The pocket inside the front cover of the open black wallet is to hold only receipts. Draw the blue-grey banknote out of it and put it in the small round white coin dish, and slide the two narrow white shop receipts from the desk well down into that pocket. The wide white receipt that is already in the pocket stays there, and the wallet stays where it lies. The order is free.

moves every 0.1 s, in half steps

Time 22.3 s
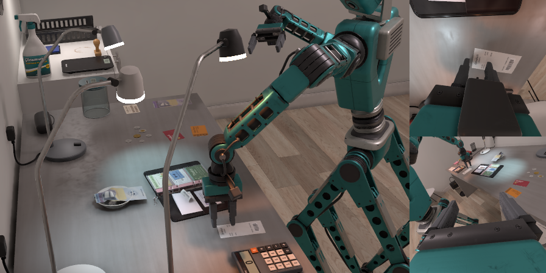C526 R549664758468534411409515539094e631679799 L505720570501600500599499515038e559616576

L503520500
L506538500
L504538499
L501526499
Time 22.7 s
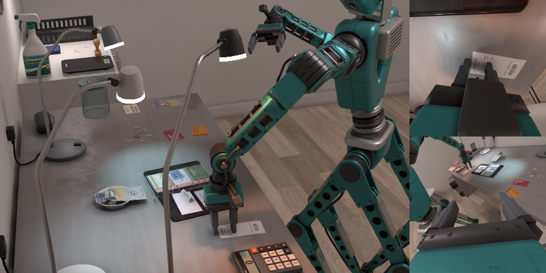C526 R549664758468534411409515539094e631679799 L506726569501600500599499515038e557619576

L501514501
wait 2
L501514501500500500462
L501516501
hold
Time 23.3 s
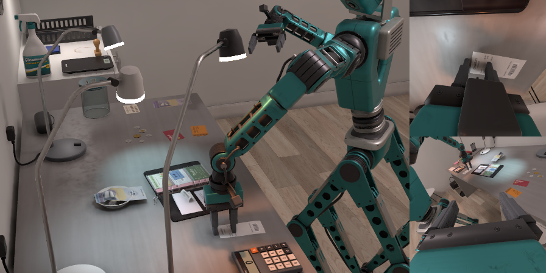C526 R549664758468534411409515539094e631679799 L506726569501600500599499516038e557620576

hold
hold
hold
hold
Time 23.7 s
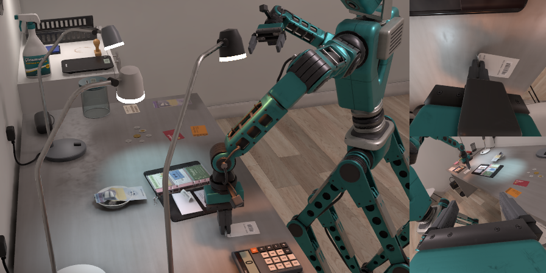C526 R549664758468534411409515539094e631679799 L506726569501600500599499516002e557620577

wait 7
L500514500
hold
L500506500
L500492500
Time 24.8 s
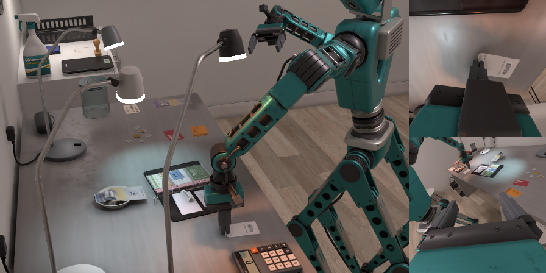C526 R549664758468534411409515539094e631679799 L506726569501600500599499516002e557619576

L500472500
L500452503
L500456500
L500478500
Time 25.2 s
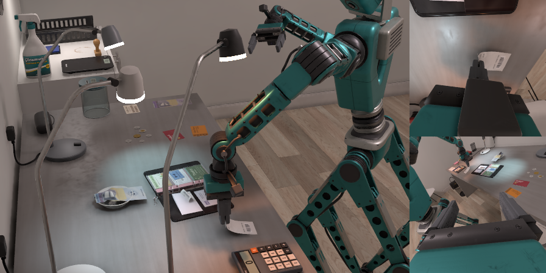C526 R549664758468534411409515539094e631679799 L506718569501600500599499515002e560614576

L500494500
hold
hold
hold
L496476501496496507500
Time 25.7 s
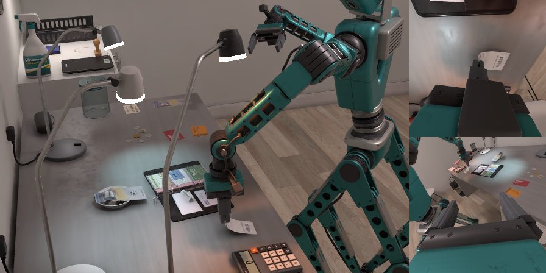C526 R549664758468534411409515539094e631679799 L506718570501600500599499515002e561614576

L491448503491492517500
L484424507484484532500
L476416515479476545500
L468428542491474537500e507418543
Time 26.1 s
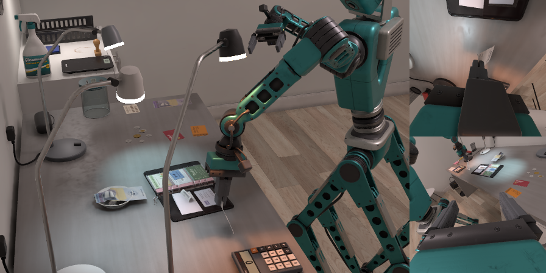C526 R549664758468534411409515539094e631679799 L503705570483598490595519524002e567598581

L459450564505474523500e488452534
L449484571512472510500
L446512574515474505500
L446528562514478503500
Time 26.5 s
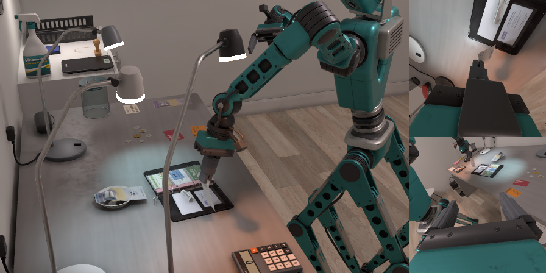C526 R549664758468534411409515539094e631679799 L492698586471595488584531545002e561594586

L448532544508484503500
L445532511503490503500
L441532482500494500500
L448528472499496499500
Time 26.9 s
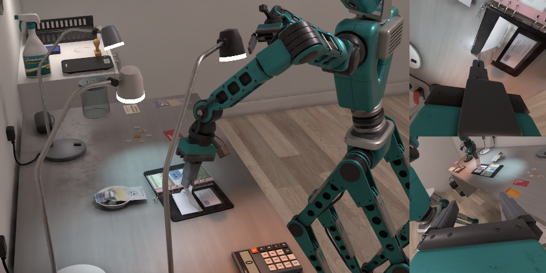C526 R549664758468534411409515539094e631679799 L480705590472595489579530553002e552606584

L460524478
L472520485497498500500
L482516490
L489510494e491512503
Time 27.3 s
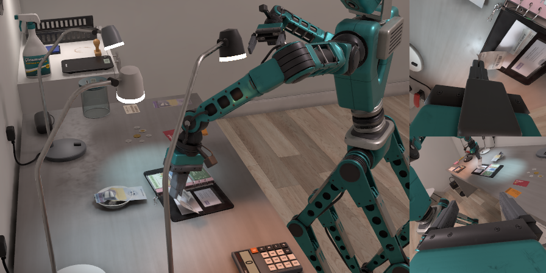C526 R549664758468534411409515539094e631679799 L473709586473595488578530554002e549616582

Le493502504
hold
hold
L500500500500498500500
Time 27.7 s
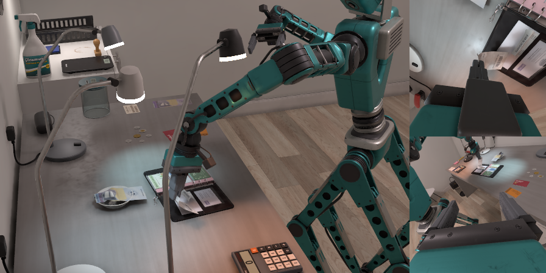C526 R549664758468534411409515539094e631679799 L473710586472595487579530554002e548616583

hold
hold
L514504506
L525508515
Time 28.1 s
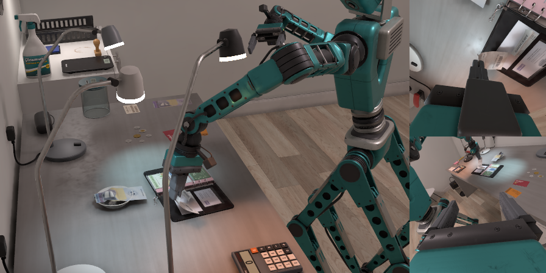C526 R549664758468534411409515539094e631679799 L473710586473595487578530555002e548615583

L522510518499504499500
L514514514497510497500
L504522510496514498500
L498528510496516498500
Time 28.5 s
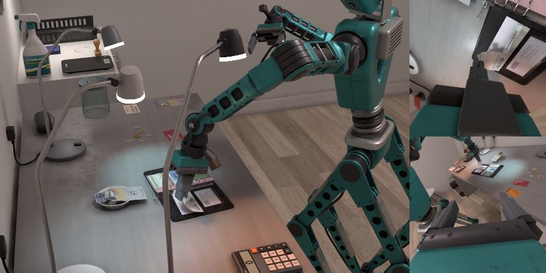C526 R549664758468534411409515539094e631679799 L477714590473595487582530549002e548615583

L496532510496516498500
L494536511499516499500
L494532508500514500500
L500528508500510500500
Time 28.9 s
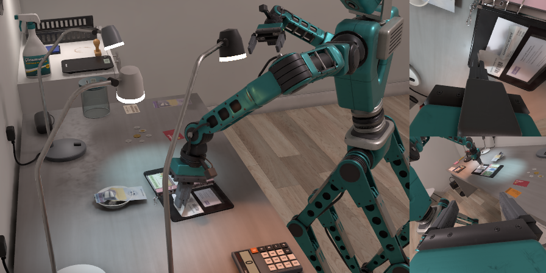C526 R549664758468534411409515539094e631679799 L476720592473595489587530539002e547623582

L512520510500504497500
L525512512502500493500
L531504512504500490500
L531502512505500487500
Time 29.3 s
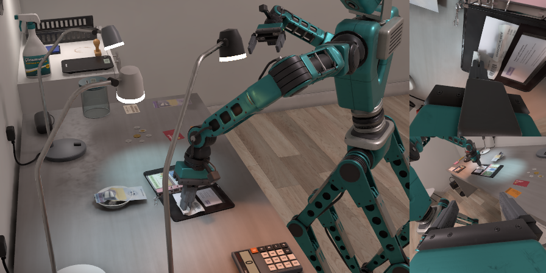C526 R549664758468534411409515539094e631679799 L481724594476597491589525537002e547623582

L529502513506500486500
L528502512506500486500
L524500508505500487500
L517500506505500487500
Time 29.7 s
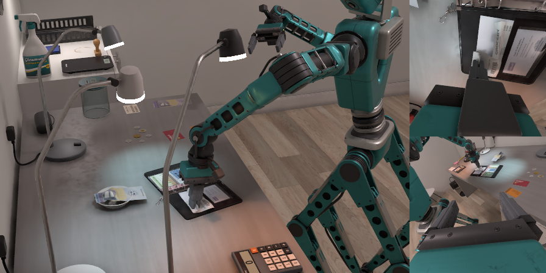C526 R549664758468534411409515539094e631679799 L487724597486599494591515538002e547622582

L508502503
L503502500
hold
hold
hold
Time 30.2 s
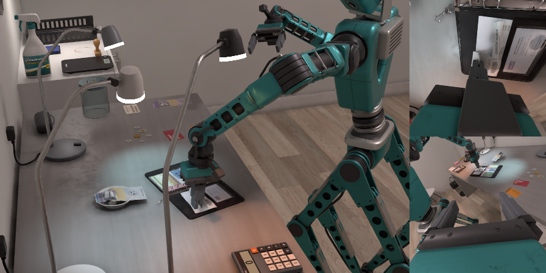C526 R549664758468534411409515539094e631679799 L488724597489599496592512538002e547622582

L489496491491484517500
L479488484482468534500
L474468478488468528500e504472504
L474452470500472511500
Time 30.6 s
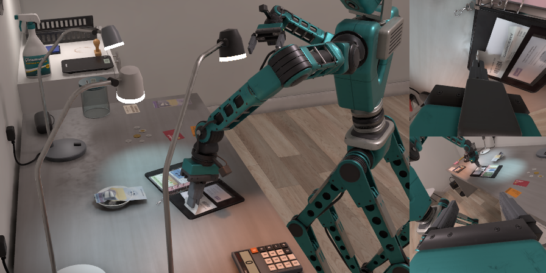C526 R549664758468534411409516539094e631679799 L484721594475595484581530551002e547617583

L484448466504472504500
L499454473506472503500
L505466487504482504500
L504480499
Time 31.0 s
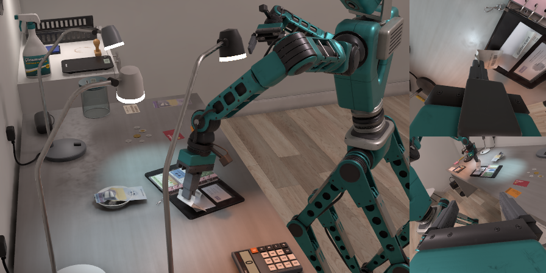C526 R549664758468534411409515539094e631679799 L482711588474595483569530566002e550610584

L503492503
L501498501
hold
hold
L500508500499494501500
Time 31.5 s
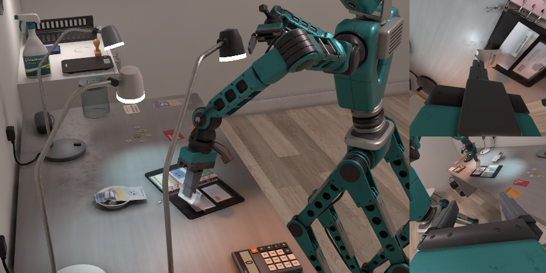C526 R549664758468534411409515539094e631679799 L483710589475595483569530566002e550609584

L500518500497488503500
L508522503494488503500
L513518505491492503500
L513512505493494504500
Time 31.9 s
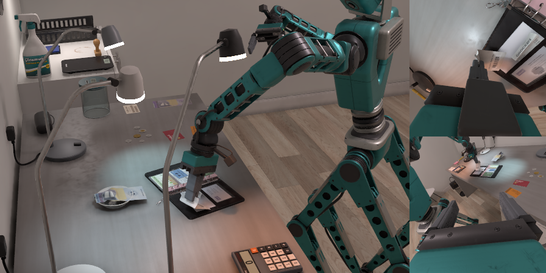C526 R549664758468534411409515539094e631679799 L484714589474594477563535570002e549611584

L510508502496494501500
L506506500
L501502501
hold
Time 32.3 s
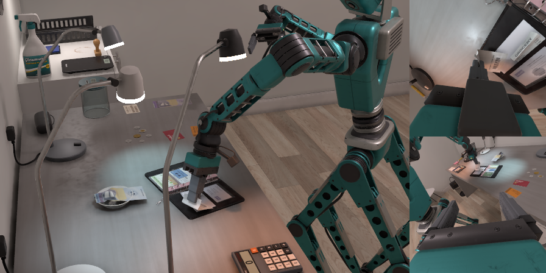C526 R549664758468534411409515539094e631679799 L486715590474593474561536571002e548612584

hold
L507502504499504501500
L514504509497506500500
L515504513499508499500
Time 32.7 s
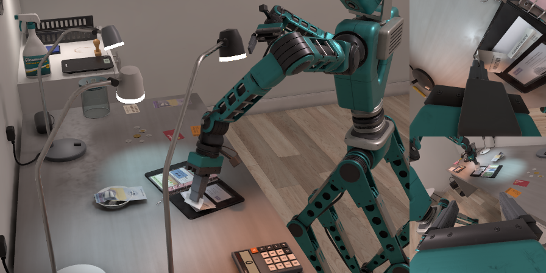C526 R549664758468534411409515539094e631679799 L488716591473593474563537568002e548611585

L512504513500510497500
L511506514500510500500
L510506513500510500500
L505504509
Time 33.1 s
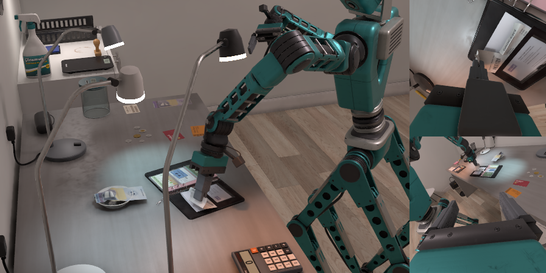C526 R549664758468534411409515539094e631679799 L490717594472593476568537563002e548610585

L501502501500502500500
hold
hold
L503506506502506496500
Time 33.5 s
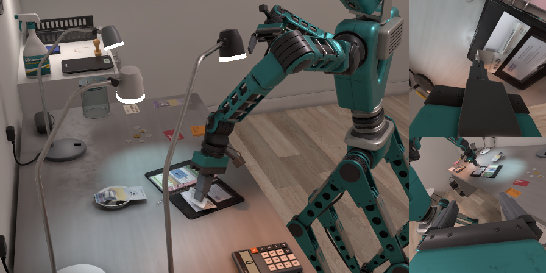C526 R549664758468534411409515539094e631679799 L490717594472593477569536562002e548610585

L507510513504512493500
L510514516504514493500
L511512514504512493500
L505508509
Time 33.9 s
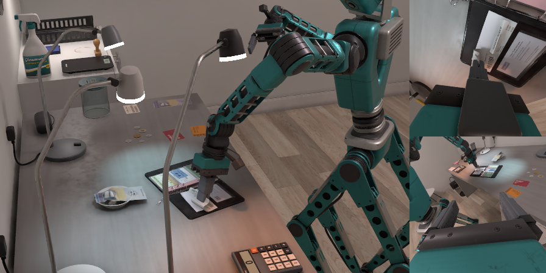C526 R549664758468534411409515539094e631679799 L492720597475595482576530557002e548611585

L501502501501502499500
L500500500
hold
L499498499
L490492487498490504500
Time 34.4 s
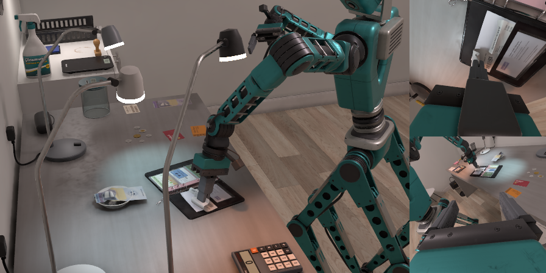C526 R549664758468534411409515539094e631679799 L492720597476595483577530557002e548611585

L481484477497482506500
L481484477499484501500e496496504
L482490484503490494500e493502504
L486498494507494490500
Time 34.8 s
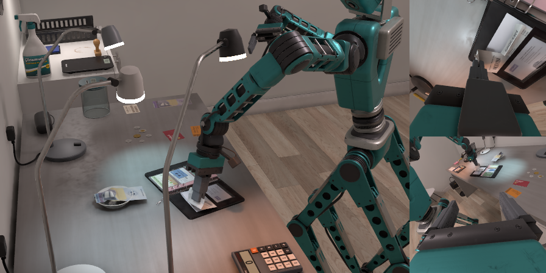C526 R549664758468534411409515539094e631679799 L488717593477595480570530564002e547611585

L490504504510498490500
L494502506509500495500
hold
L500500500
